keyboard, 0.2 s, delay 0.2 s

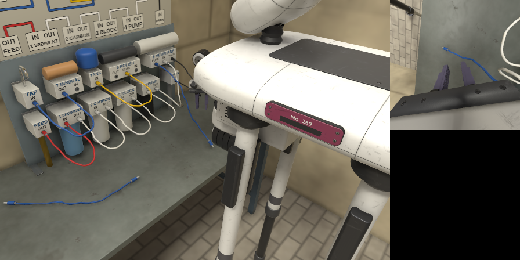R 52 647 1182, 4 100 -7, -98 6 19, 28. Base. Camera 855, 2 55 83, 100 -3 0

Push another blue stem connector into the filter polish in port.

> d23 f32 s18 i3 q16 j1
